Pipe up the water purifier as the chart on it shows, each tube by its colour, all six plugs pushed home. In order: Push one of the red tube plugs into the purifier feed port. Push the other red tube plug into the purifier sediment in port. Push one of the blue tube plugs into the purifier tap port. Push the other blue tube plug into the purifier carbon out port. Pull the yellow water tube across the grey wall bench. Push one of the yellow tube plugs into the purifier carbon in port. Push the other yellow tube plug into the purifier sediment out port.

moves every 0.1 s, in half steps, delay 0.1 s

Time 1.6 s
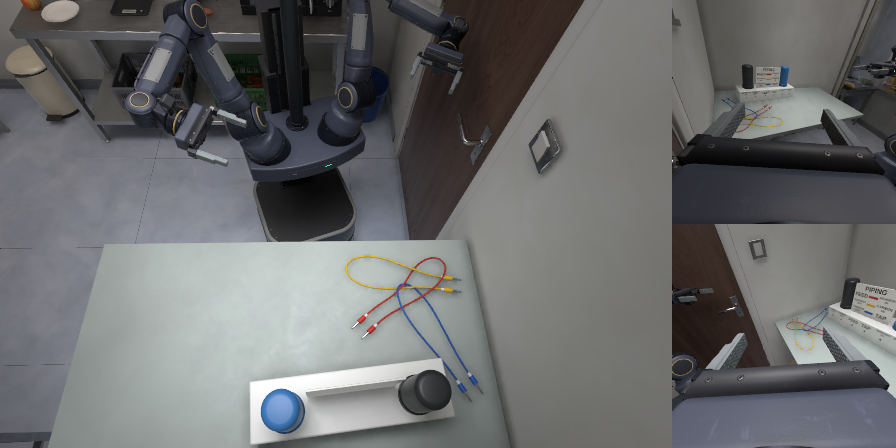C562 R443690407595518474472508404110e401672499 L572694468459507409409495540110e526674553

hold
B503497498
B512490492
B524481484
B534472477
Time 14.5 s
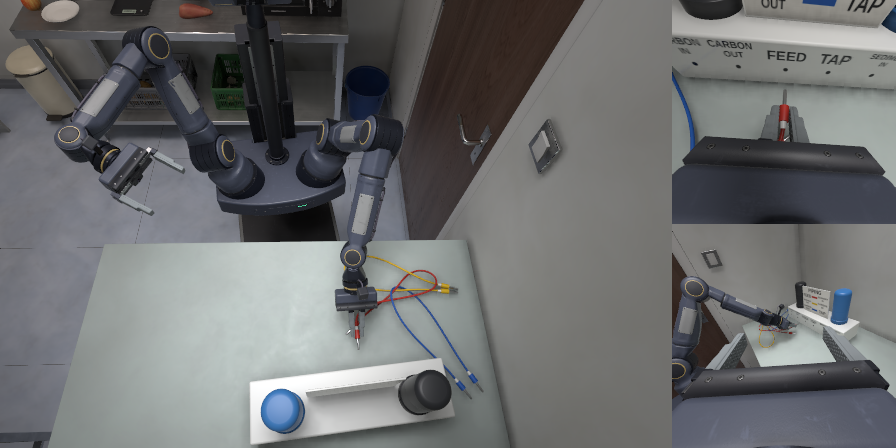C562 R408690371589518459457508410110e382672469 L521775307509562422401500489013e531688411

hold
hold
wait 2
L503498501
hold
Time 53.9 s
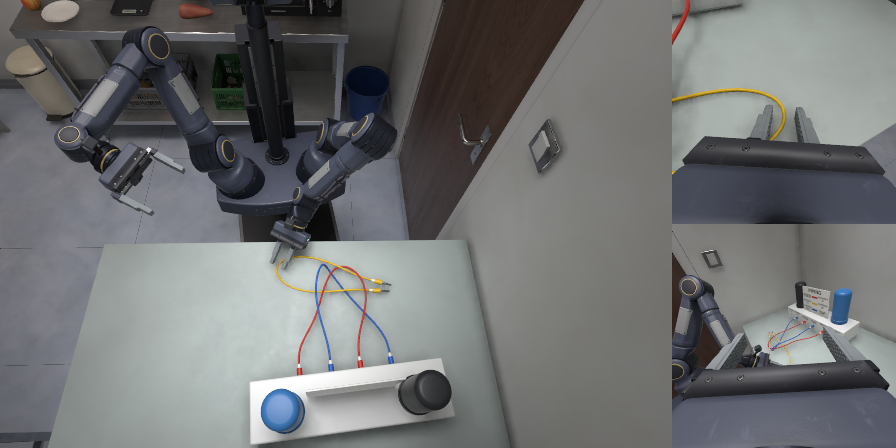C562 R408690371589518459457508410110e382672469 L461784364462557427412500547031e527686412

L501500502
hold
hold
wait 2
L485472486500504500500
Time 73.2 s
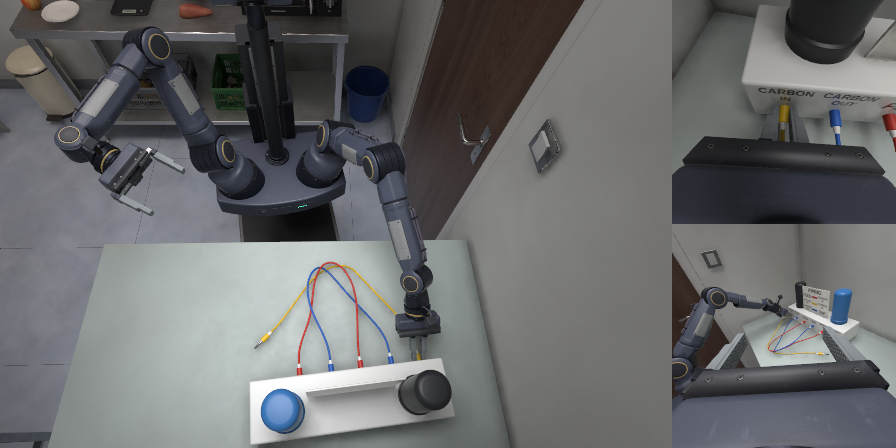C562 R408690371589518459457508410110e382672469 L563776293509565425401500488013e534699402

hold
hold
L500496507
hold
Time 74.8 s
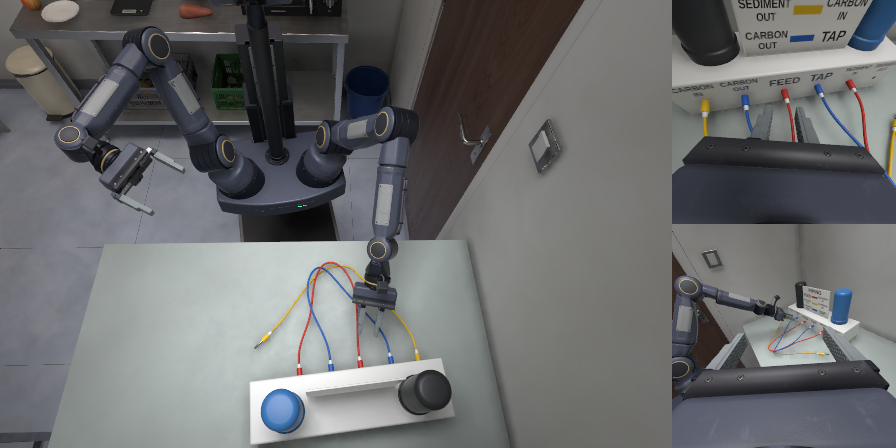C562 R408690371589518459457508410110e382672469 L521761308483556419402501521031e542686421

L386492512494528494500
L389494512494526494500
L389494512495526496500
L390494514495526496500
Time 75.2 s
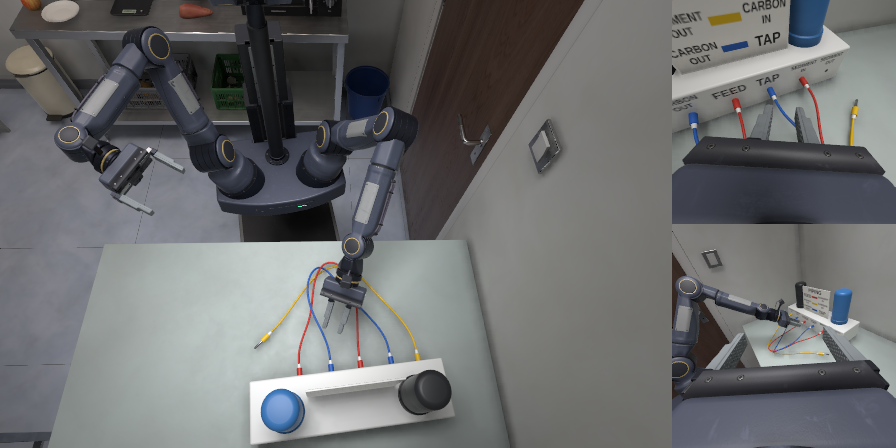C562 R408690371589518459457508410110e382672469 L497760310470553421408506539031e540687418

L390492514496528498500
L388494515497528499500
L390498514501528502500
L400520515507528503500
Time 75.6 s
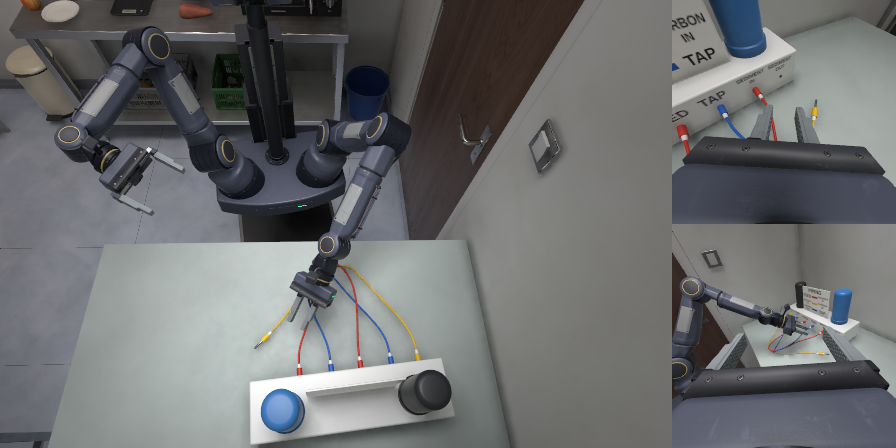C562 R408690371589518459457508410110e382672469 L476759313457552427417508555031e536687415

L418544514510524506500
L447556513512516505500e498540457
L479552508511508503500e503532470
L498530504507504500500
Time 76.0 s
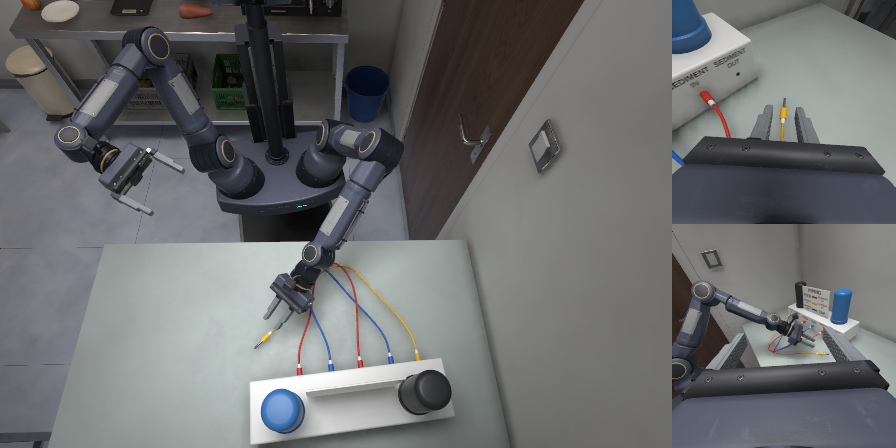C562 R408690371589518459457508410110e382672469 L461770315445557439426501567031e532694405

hold
L501498502
hold
L500502500
L492520491
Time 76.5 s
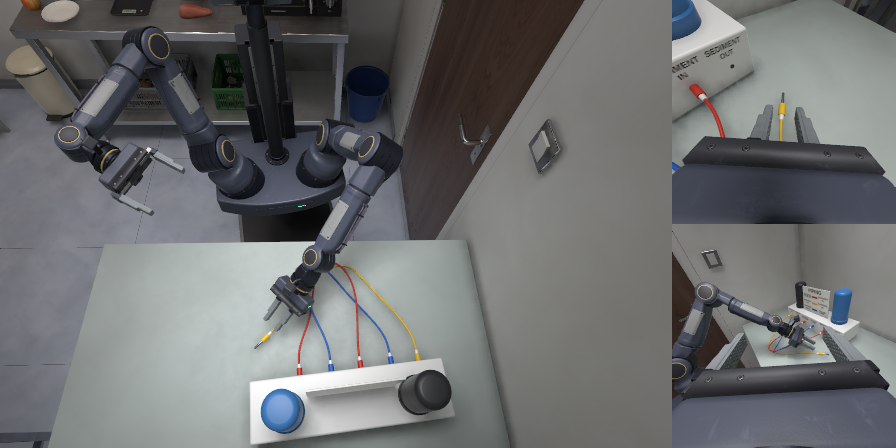C562 R408690372589518459457508410110e382672469 L461771315445558440427500568031e532695405

L483540480
L476548472
L477544474
L484536484
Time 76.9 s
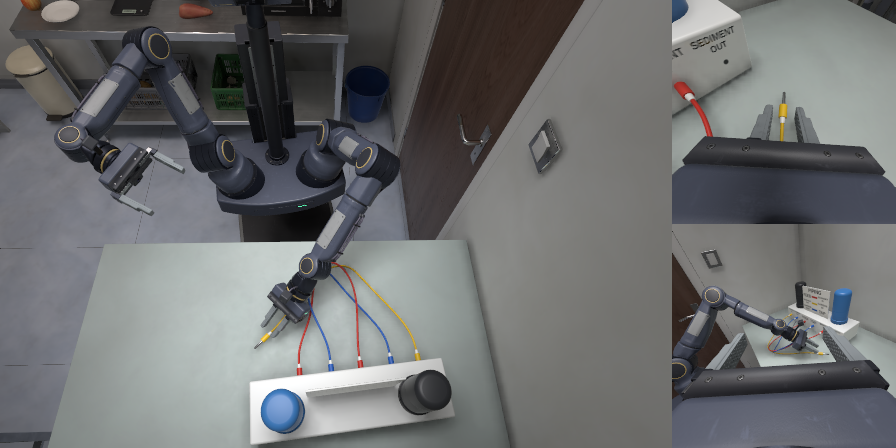C562 R408690371589518459457508410110e382672469 L458778311445558440427500568031e530701399

L493528492
L499514498498500501500
hold
hold
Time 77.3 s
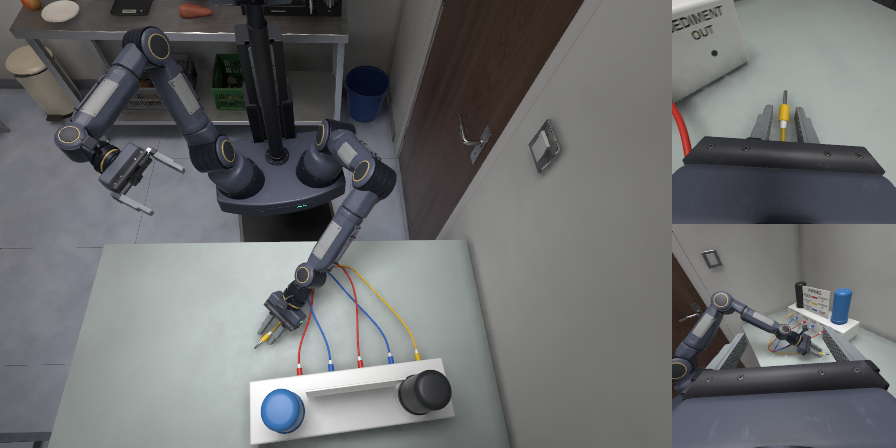C562 R408690371589518459457508410110e382672469 L456785309444557440427500568031e529707395

L501498502500500500469
hold
hold
hold
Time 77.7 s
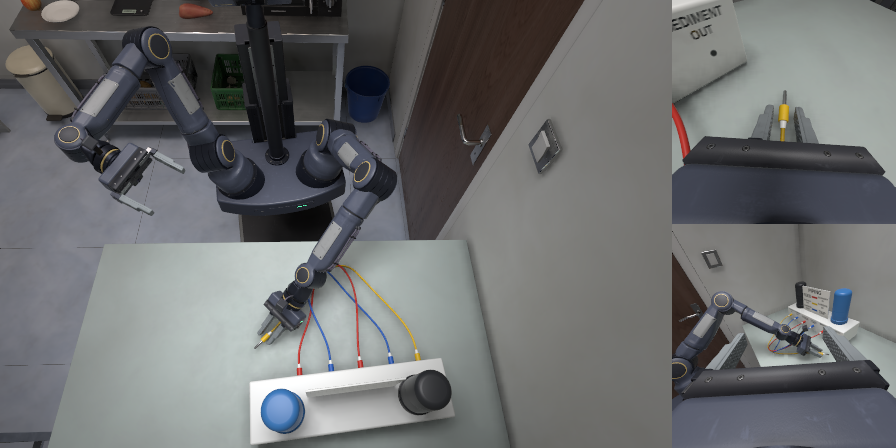C562 R408690371589518459457508410110e382672469 L456785309444557440427500568015e529707395

hold
hold
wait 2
L501466502498498501500
L502436499495494503500
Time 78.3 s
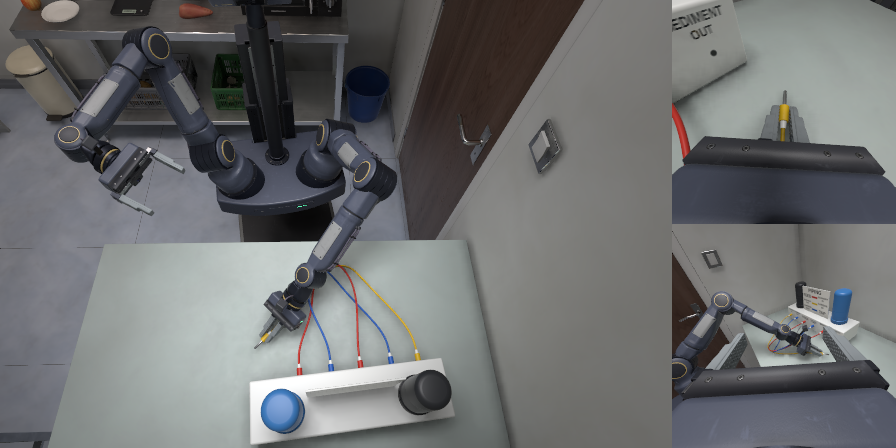C562 R408690371589518459457508410110e382672469 L456783309444557439426500568013e529706395

L502430496491482505500
L505448492492472507500
L505466492494466506500
L507480491496466505500
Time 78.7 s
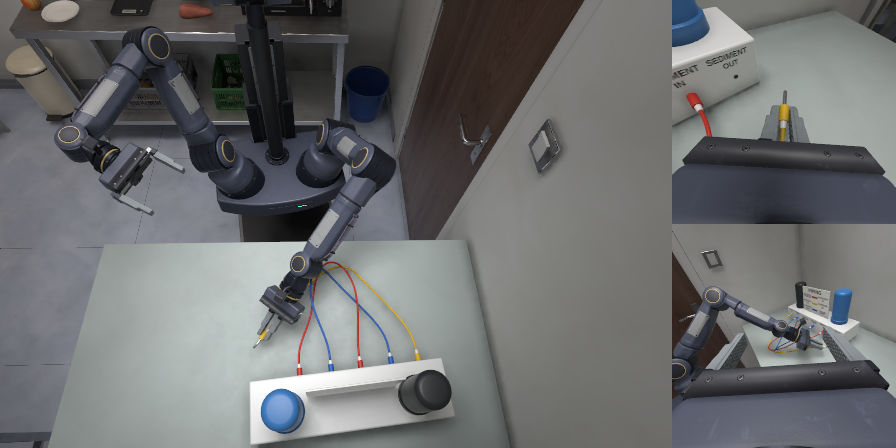C562 R408690372589518459457508410110e382672469 L456772307452552430417500556013e528700399

L508488493498464504500e450476506
L510494494500464500500e435472508
L509494495501464497500
L509494495502464496500
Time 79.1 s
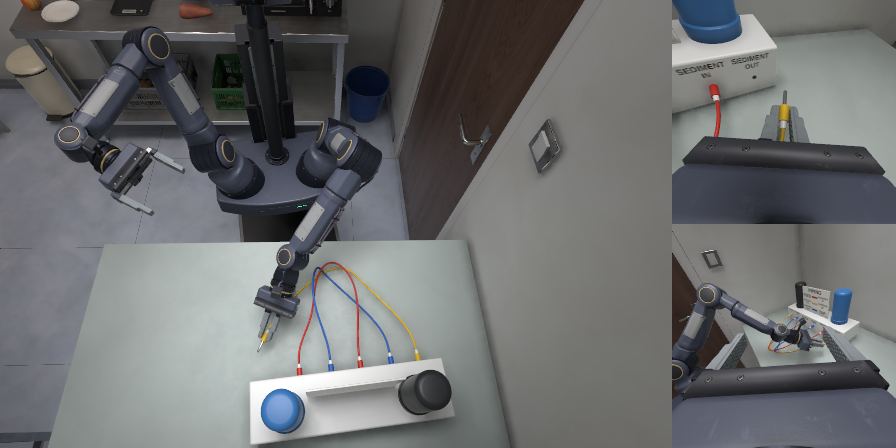C562 R408690371589518459457508410110e382672469 L458770305473551418405499531013e515693401

L510496497503462498500
L510498497505464497500
L511504491508464498500
L511512487508466498500
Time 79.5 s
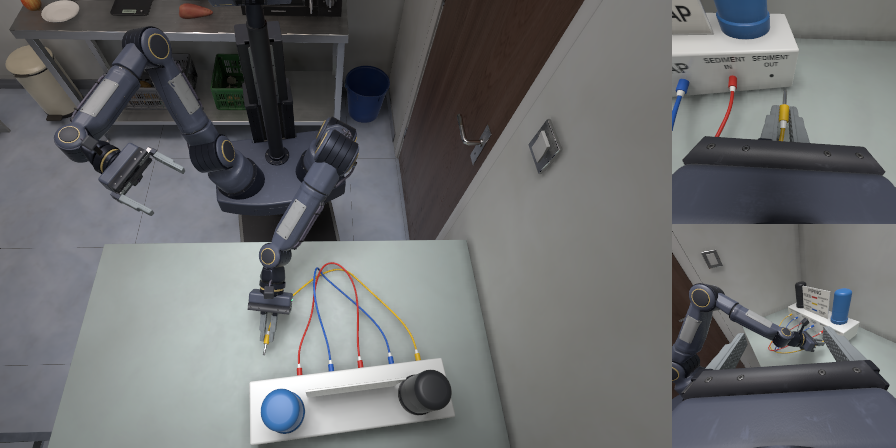C562 R408690371589518459457508410110e382672469 L460770304494554416400500508013e504691403

L510526482507472500500
L508532479505478501500
L505522485504488502500
hold
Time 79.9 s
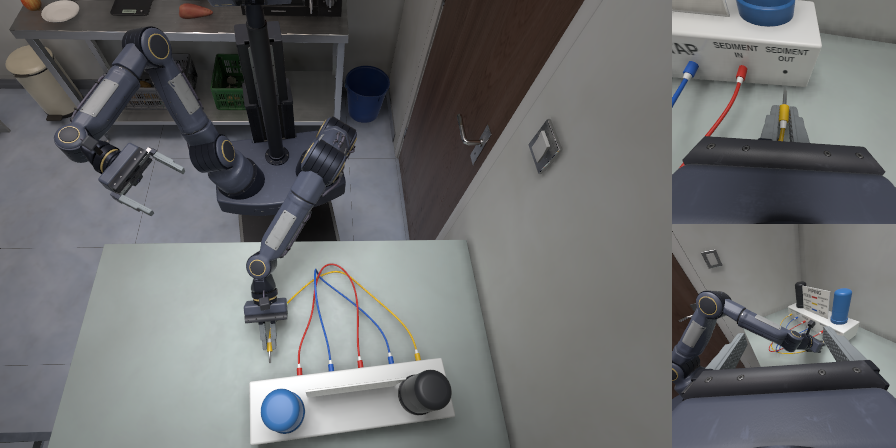C562 R408690371589518459457508410110e382672469 L461775300509558419401500489013e496696399

L503496501500500500500
hold
hold
L502498485
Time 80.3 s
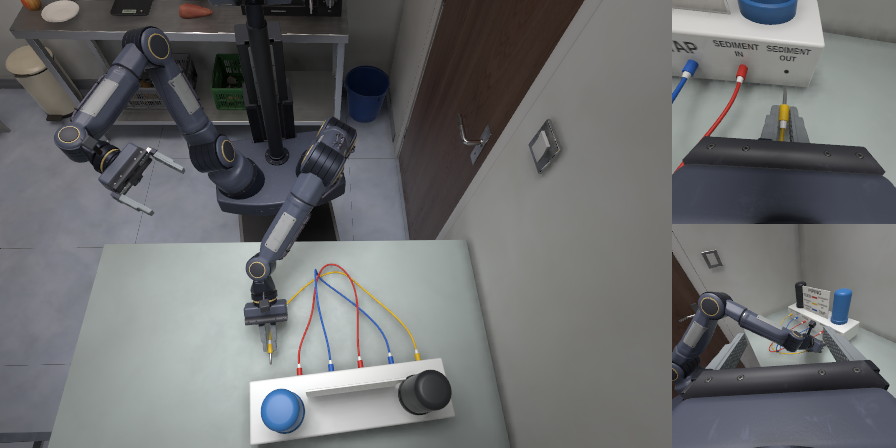C562 R408690371589518459457508410110e382672469 L462775299510558419401500488013e496697398

L504498467
L505498462
L506498466498500501500
L506496475
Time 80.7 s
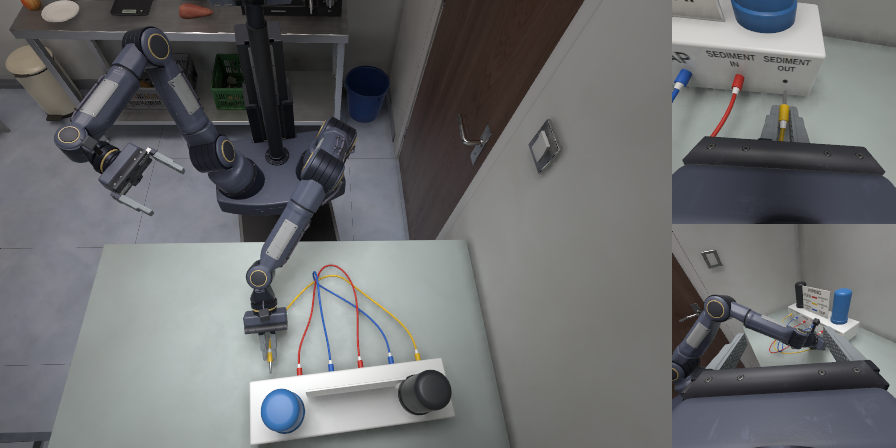C562 R408690371589518459457508410110e382672469 L462775292510558419401500488013e496702395

L505498481
L504496484
L503498486
L502498492
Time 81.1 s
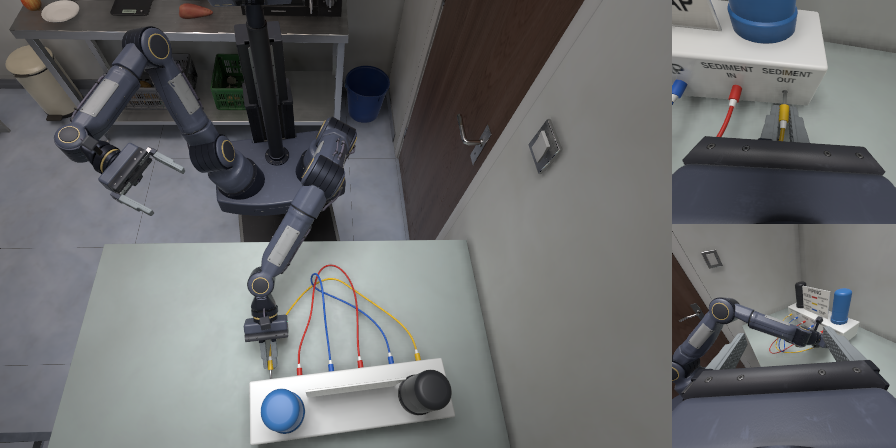C562 R408690371589518459457508410110e382672469 L463775288510558419401500488013e496705393

hold
hold
hold
L501498497
L502496492
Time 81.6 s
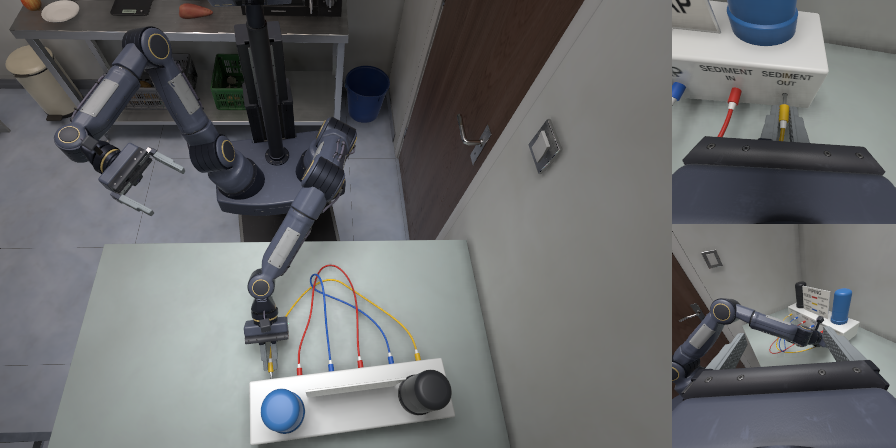C562 R408690371589518459457508410110e382672469 L463775287510558419401500488013e496705393

L503498486
L502498485
L504498479
L505498476
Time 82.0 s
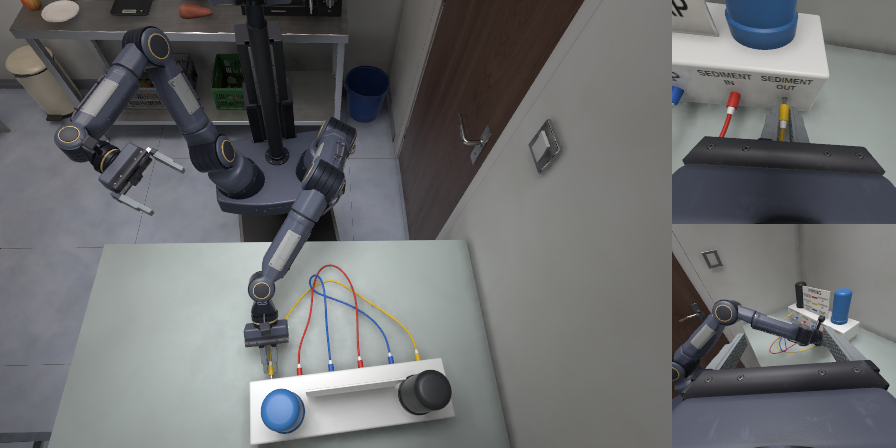C562 R408690372589518459457508410110e382672469 L463775285510558419401500488013e496707392

L506498471
L507498468
L505496476
hold
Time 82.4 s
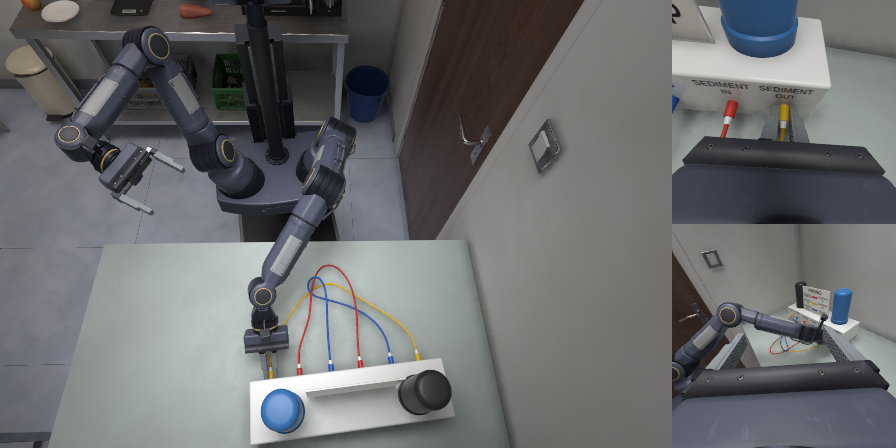C562 R408690372589518459457508410110e382672469 L464775282510559420401500488014e496711390

hold
L503496486
L502496496
L501498506
